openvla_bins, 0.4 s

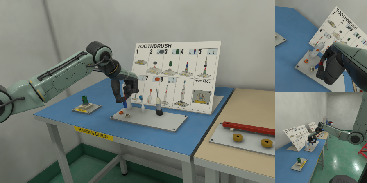R -48 38 943, 14 92 36, 53 -38 76, 1, tips 22 39 128, 25 67 131, 8 52 83, -13 48 74. Camera 445, -13 -93 -35

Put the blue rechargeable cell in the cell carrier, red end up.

98 61 118 128 128 128 0 128 128 128 128 128 128 128 128 125 128 129 126
